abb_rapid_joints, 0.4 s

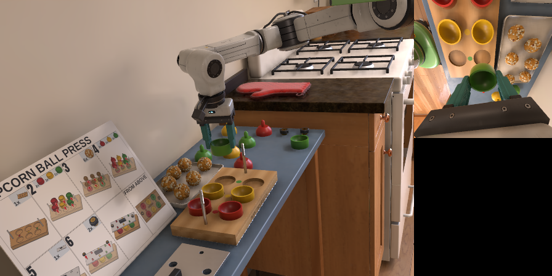R joints 44 77 -93 99 -108 96 -39, 782 32 146, 1 -14 -99, 100 8 0, 57. Torso joints 491. Base. Camera 388 1077 598, 36 -86 -36, -93 -33 -14
MoveAbsJ [43.9,77.0,-92.8,98.9,-108.4,95.8,-39.1], vmax, fine, tool0;
g_MoveTo 56.6;
Set_torso [490.8];
Set_base [0.0,0.0,0.0];

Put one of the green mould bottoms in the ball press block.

MoveAbsJ [42.9,71.6,-97.6,94.1,-113.7,90.9,-34.1], vmax, fine, tool0;
g_MoveTo 46.6;
